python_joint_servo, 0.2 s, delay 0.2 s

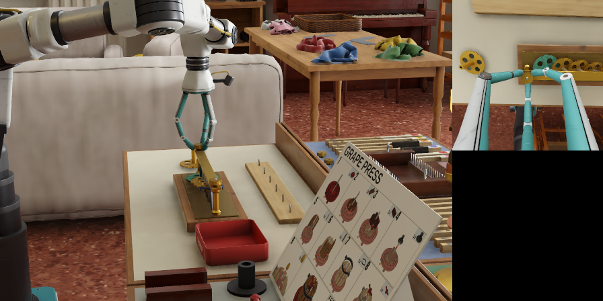R joints 113 34 -115 96 -79 74 4, 543 -93 113, 0 0 -100, -59 -80 0, 21, tips 0 -17 199, 13 8 199, -16 10 199. Torso joints 255. Camera 84 -1965 616, 26 93 -26, 96 -28 -2
arm.servo_j([1.971, 0.601, -1.999, 1.681, -1.375, 1.285, 0.070])
arm.gripper.move(0.021)
arm.move_thumb(0.000, -0.017, 0.199)
arm.move_index(0.013, 0.008, 0.199)
arm.move_middle(-0.016, 0.010, 0.199)
torso.move(0.255)

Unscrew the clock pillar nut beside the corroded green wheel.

arm.servo_j([1.926, 0.610, -1.942, 1.677, -1.403, 1.324, -1.006])
arm.gripper.move(0.006)
arm.move_thumb(0.000, -0.007, 0.197)
arm.move_index(-0.001, 0.002, 0.194)
arm.move_middle(-0.001, 0.003, 0.194)
torso.move(0.257)
